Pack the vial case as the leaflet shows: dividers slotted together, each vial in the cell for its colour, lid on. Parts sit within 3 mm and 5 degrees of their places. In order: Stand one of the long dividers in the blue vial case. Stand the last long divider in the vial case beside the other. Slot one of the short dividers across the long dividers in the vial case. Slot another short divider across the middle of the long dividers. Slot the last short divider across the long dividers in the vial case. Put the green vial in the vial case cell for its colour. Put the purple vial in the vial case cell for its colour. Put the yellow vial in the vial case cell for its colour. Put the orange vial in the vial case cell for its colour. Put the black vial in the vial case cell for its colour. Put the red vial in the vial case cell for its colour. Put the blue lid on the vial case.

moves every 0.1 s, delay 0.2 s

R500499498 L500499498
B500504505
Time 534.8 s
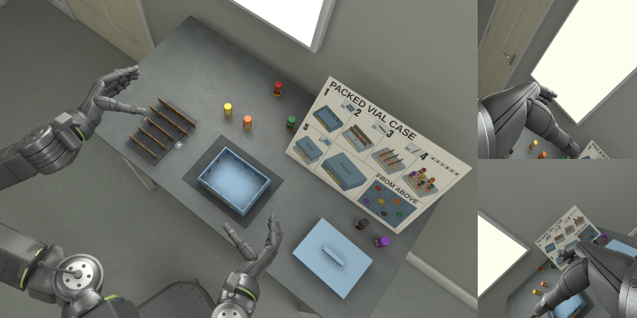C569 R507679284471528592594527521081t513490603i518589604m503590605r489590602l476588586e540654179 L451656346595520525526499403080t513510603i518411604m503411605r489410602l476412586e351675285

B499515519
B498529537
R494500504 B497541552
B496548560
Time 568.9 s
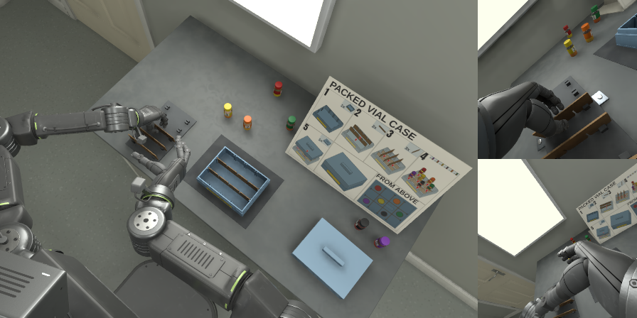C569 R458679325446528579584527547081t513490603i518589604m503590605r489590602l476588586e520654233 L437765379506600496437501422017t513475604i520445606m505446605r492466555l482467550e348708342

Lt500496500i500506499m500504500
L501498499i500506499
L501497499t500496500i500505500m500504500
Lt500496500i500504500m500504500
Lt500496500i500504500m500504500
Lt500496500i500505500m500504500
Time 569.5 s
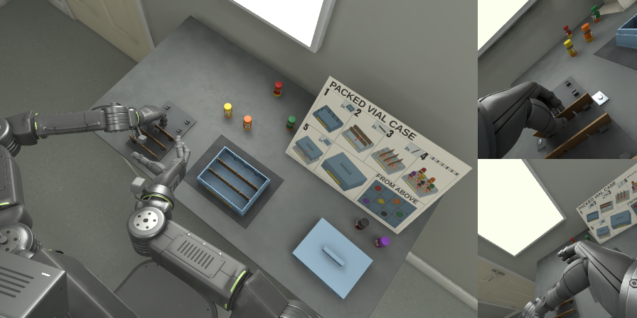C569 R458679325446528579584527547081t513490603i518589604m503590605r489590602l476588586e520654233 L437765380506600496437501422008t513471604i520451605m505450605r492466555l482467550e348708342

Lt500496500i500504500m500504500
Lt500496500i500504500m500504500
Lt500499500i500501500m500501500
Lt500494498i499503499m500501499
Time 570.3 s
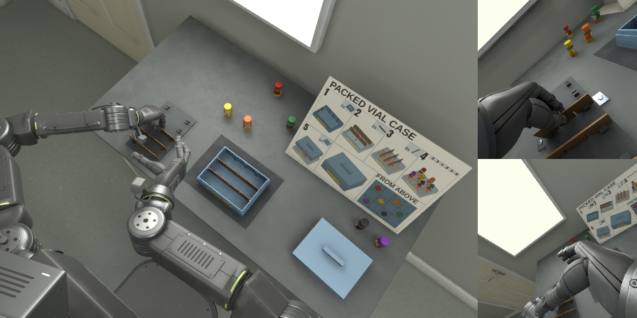C569 R458679325446528579584527547081t513490603i518589604m503590605r489590602l476588586e520654233 L437765380506600496438501422000t513466604i519456606m505455605r492466554l482467549e348708342

Lr500500498
Lr500500498l500500498
Lm500505498r500500498l500500498
hold
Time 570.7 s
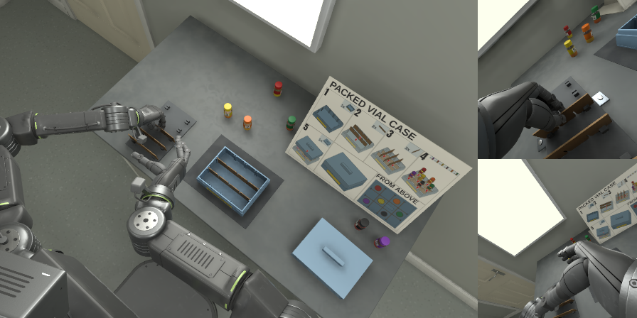C569 R458679325446528579584527547081t513490603i518589604m503590605r489590602l476588586e520654233 L437765380506600496438501422000t513466604i520456605m505456604r492467552l483467547e348708342

L500499498t502487495r500500498l500499498
hold
hold
Li498507497r500499499
hold
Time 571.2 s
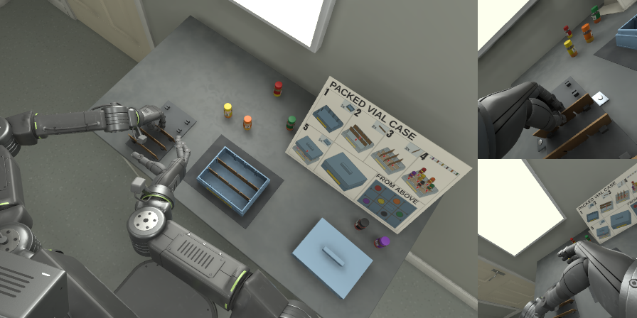C569 R458679325446528579584527547081t513490603i518589604m503590605r489590602l476588586e520654233 L437765380506600496438501422000t513466604i521456606m506456605r492467549l482466544e348708342

hold
hold
hold
L501499498t501487495i498506498
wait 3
L500490499
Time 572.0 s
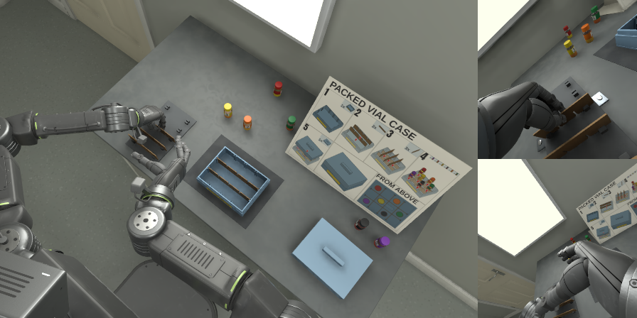C569 R458679325446528579584527547081t513490603i518589604m503590605r489590602l476588586e520654233 L437765379506600496438501422000t513466604i521456606m506456605r492466548l482466544e348708342

L501480498500501500500
L505472495500505500500
L511470491500509500500
L517474486501515500500
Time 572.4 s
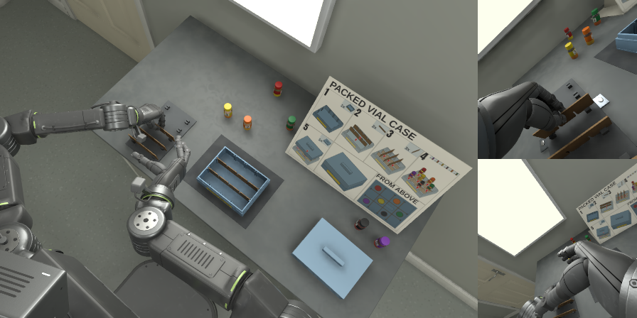C569 R458679325446528579584527547081t513490603i518589604m503590605r489590602l476588586e520654233 L438761379506600496437501422000t513466604i521456606m506456605r492466548l482466544e348707342

L522480484501520500500e512493506
L525487482501523500500e515494507
L527492481501523500500
L527494480501524500500
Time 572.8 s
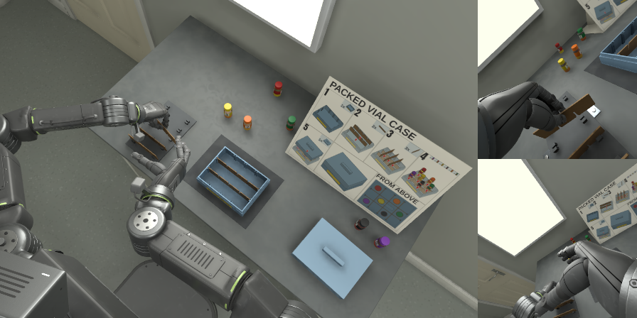C569 R458679324446528579584527547081t513490603i518589604m503590605r489590602l476588586e520654233 L443754375505600496424501434000t513466604i520456606m506456605r492466548l482466544e350705343

L527495480501524500500
L527496480501524500500
L527496479501524500500
L527496480501524500500
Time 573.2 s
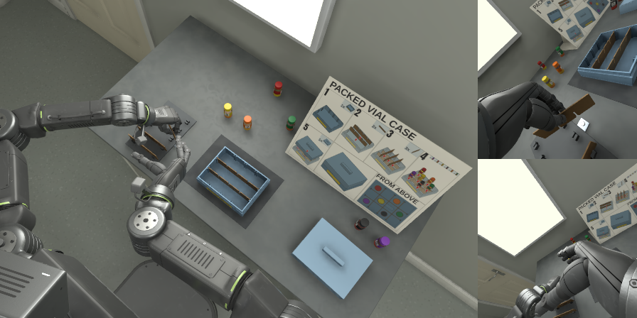C569 R458679325446528579584527547081t513490603i518589604m503590605r489590602l476588586e520654233 L452752369503600496409501457000t513466604i520456606m506456605r492466548l482466544e355704345

L528496479501524500500
L528496480501524500500
L528496479501524500500
L527496479501524500500
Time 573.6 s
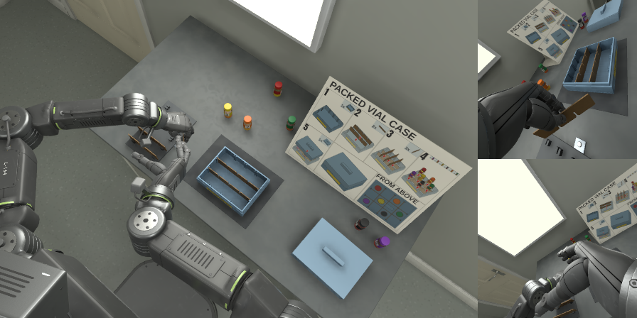C569 R458679325446528579584527547081t513490603i518589604m503590605r489590602l476588586e520654233 L461751363502600496401501484000t513466604i520456606m506456605r492466548l482466544e363705348

L527495479501524500500
L527495480501524500500e532501503
L527496480501524500500e534501502
L527496480501524500500e537501501
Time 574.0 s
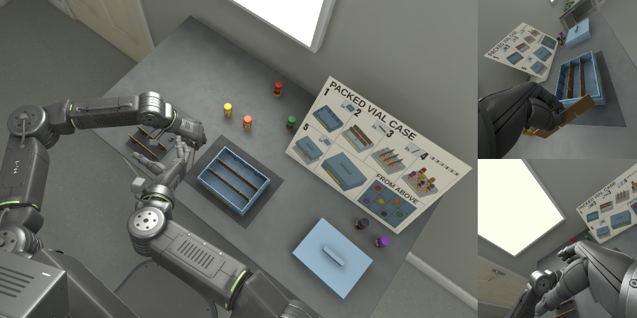C569 R458679324446528579584527547081t513490603i518589604m503590605r489590602l476588586e520654233 L470750356501600497401501512000t513466604i520456606m506456605r492466548l482466544e372706349

L527496480501523500500e536503499
L526496481501522499500e536503498
L524497481501521500500
L522498483501519500500
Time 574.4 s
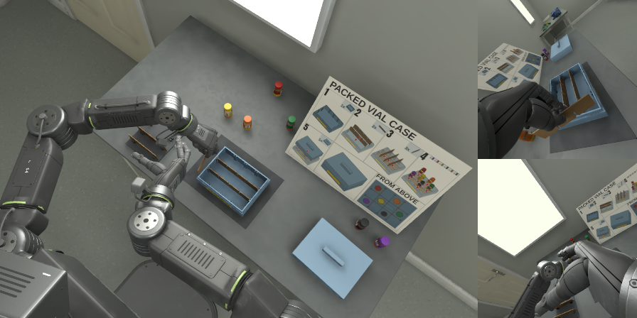C569 R458679324446528579584527547081t513490603i518589604m503590605r489590602l476588586e520654233 L479749350500600498408500538000t513466604i520456606m506456605r492466548l482466544e384707349

L520499484501517500500
L518502486501514500500
L515505488501510500500
L510509491
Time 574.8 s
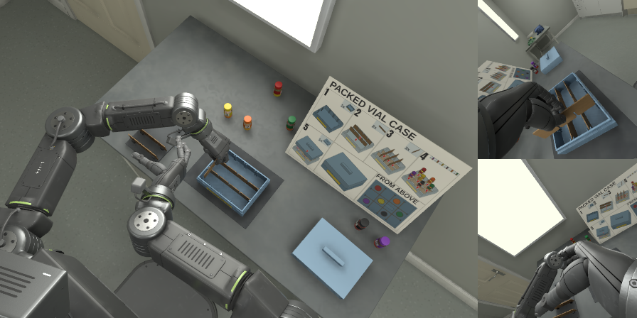C569 R458679324446528579584527547081t513490603i518589604m503590605r489590602l476588586e520654233 L486748345499600499418500557000t513466604i520456606m506456605r492466548l482466544e395707348

L505511494
L502509497
hold
hold
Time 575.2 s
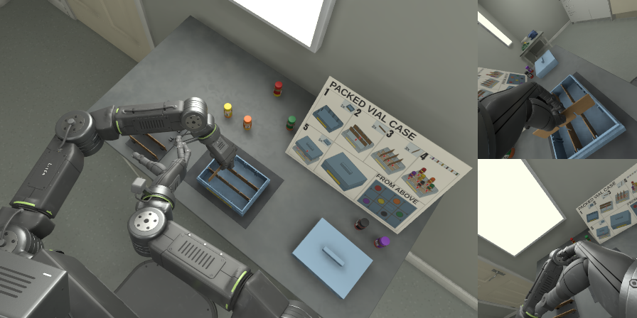C569 R459679324446528579584527547081t513490603i518589604m503590605r489590602l476588586e520654233 L490751342499600499422500563000t513466604i520456606m506456605r492466548l482466544e400709347

hold
hold
L499501500498500498500
L498503501496499496500
L497505502493498494500
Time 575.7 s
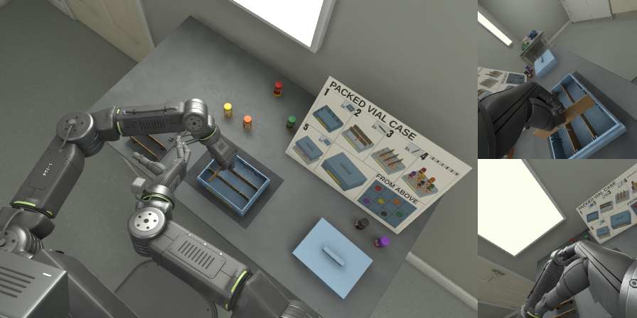C569 R458679324446528579584527547081t513490603i518589604m503590605r489590602l476588586e520654233 L490752342499600499422500563000t513466604i520456606m506456605r492466548l482466544e401710346

L497506501494498495500
L498507500
L499506499
L498505497
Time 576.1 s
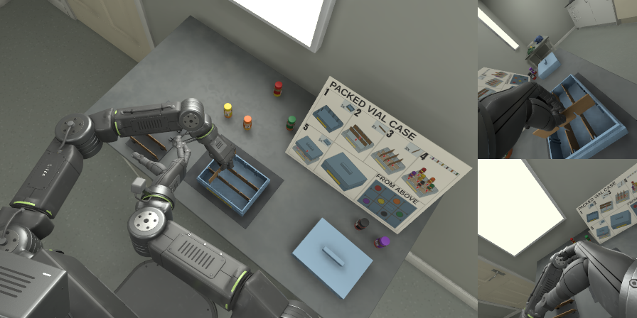C569 R458679324446528579584527547081t513490603i518589604m503590605r489590602l476588586e520654233 L489754342505600493421508561000t513466604i520456606m506456605r492466548l482466544e398713347

L498505497
L498506498
L499506499499500500500
L500506500498500501500
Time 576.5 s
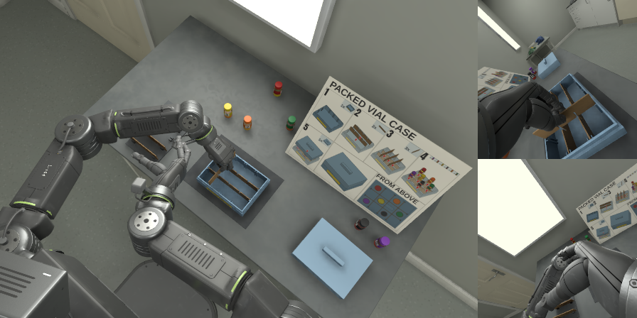C569 R458679324446528579584527547081t513490603i518589604m503590605r489590602l476588586e520654233 L489756342505600492421509561000t513466604i520456606m506456605r492466548l482466544e398714346

L501506500498500502500
L501507500498500502500
L501507500498500502500
L501507500498500502500
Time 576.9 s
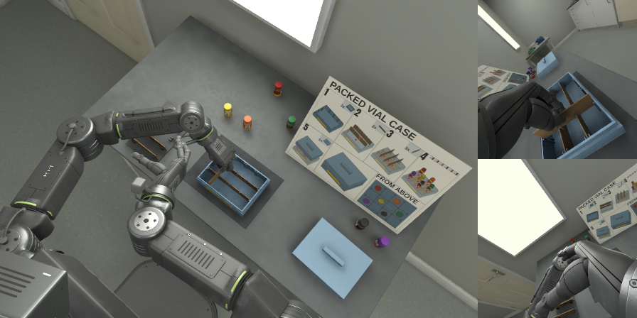C569 R458679324446528579584527547081t513490603i518589604m503590605r489590602l476588586e520654233 L489758342504599490421509561000t513466604i520456606m506456605r492466548l482466544e398716346

L500506500
L500507500e504500499
L499507500
L500507499
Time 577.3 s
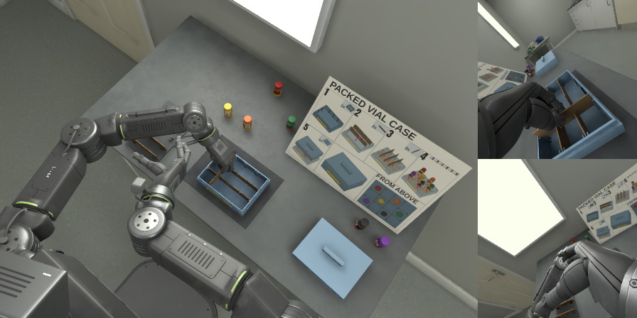C569 R458679324446528579584527547081t513490603i518589604m503590605r489590602l476588586e520654233 L489761343502599488421509560000t513466604i520456606m506456605r492466548l482466544e400717345

L500507499
L500507499
L499507499
L499505499
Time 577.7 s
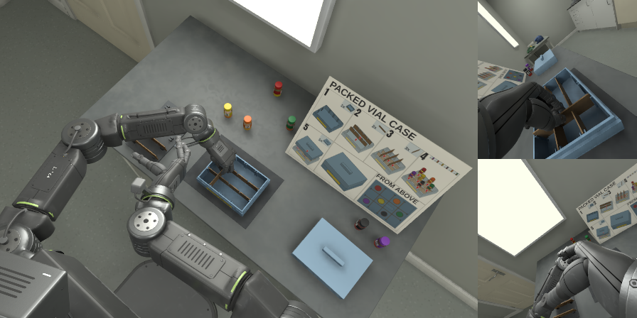C569 R458679324446528579584527547081t513490603i518589604m503590605r489590602l476588586e520654233 L489763343502599488421509560000t513466604i520456606m506456605r492466548l482466544e400717345

hold
hold
L500501499500498500500t501490496i499505498m499504498
Lt501497499i500502499m500501499
L500500499500497500500t500501500i500499500m500499500
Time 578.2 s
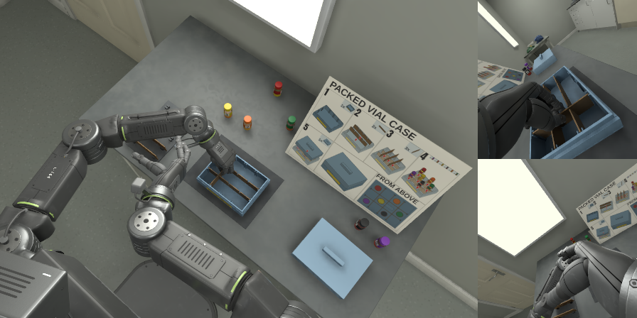C569 R458679324446528579584527547081t513490603i518589604m503590605r489590602l476588586e520654233 L489765343502599488421509560000t513466604i520456606m506456605r492466548l482466544e400718345

L499499499t500501500i500498500m500499500
L499491499500500500500t500502500i500498500m500498500
L498481500500502500500t500502500i500497500m500497500
L495471502500499500500t500506500i499493500m500494500r500500501l500500501
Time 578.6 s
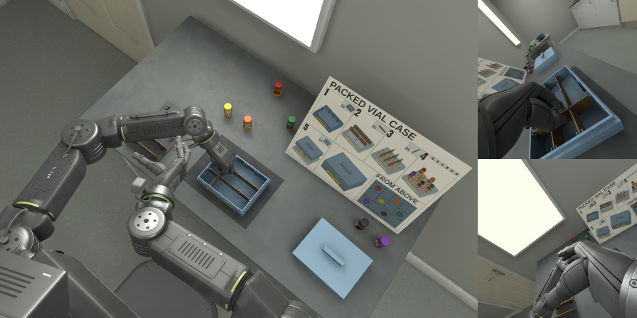C569 R458679324446528579584527547081t513490603i518589604m503590605r489590602l476588586e520654233 L489765343502599488419509558001t513468604i521455606m506454605r492466548l482466544e400718345

L489469504500494500500t500507500i499491500m500493500r500500503l500500503
L481474508500488501500m500494500r500501503l500501502
L474483511500482501500r500501503l500501504e463487508
L469491513500478501500i500499500r500501503
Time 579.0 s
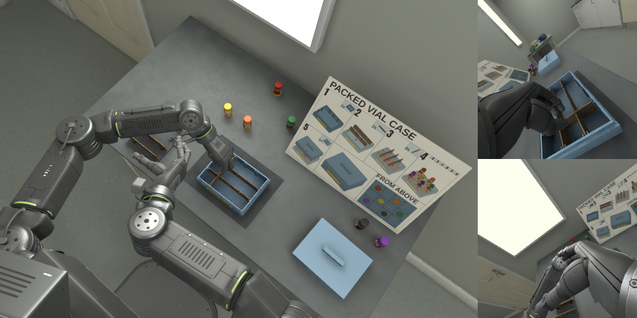C569 R459679324446528579584527547081t513490603i518589604m503590605r489590602l476588586e520654233 L488757344503599488417509556013t513474604i520447605m506448605r492466550l482466546e398715346

L468496514500477501500r500500502l500500503
L467498514499476501500r500500502
L468499514499476502500
L468500513500476502500r500500501
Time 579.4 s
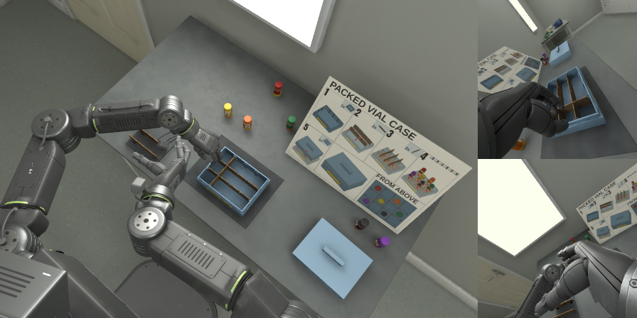C569 R458679324446528579584527547081t513490603i518589604m503590605r489590602l476588586e520654233 L478754349504599490406507534018t513476604i520445606m506446605r492467553l482467549e384711349

L468500513500476502500r500499501
L468500513500477501500
L468499514500477501500
L468499514500476501500
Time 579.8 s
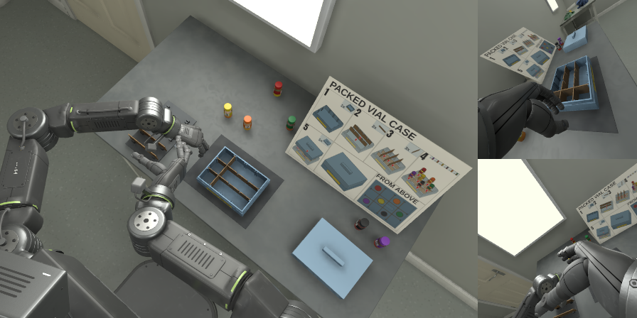C569 R458679324446528579584527547081t513490603i518589604m503590605r489590602l476588586e520654233 L467754354505599490400506507018t513476604i520445606m506446605r492467555l482467550e371709349

L468499514500476502500e469492492
L468500513500476502500e473492492
L469500513500476502500e473493491
L469500514500476501500e476494491
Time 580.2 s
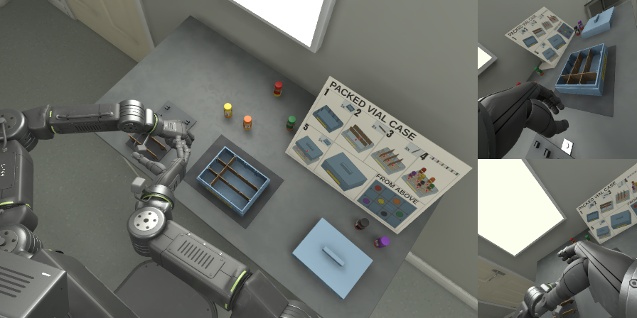C569 R458679325446528579584527547081t513490603i518589604m503590605r489590602l476588586e520654233 L457754359506599492402504480018t513476604i520445606m506446605r492466555l482467550e359707346

L468500514500476501500
L468500514500476502500
L469500513500476502500
L470502513500477502500
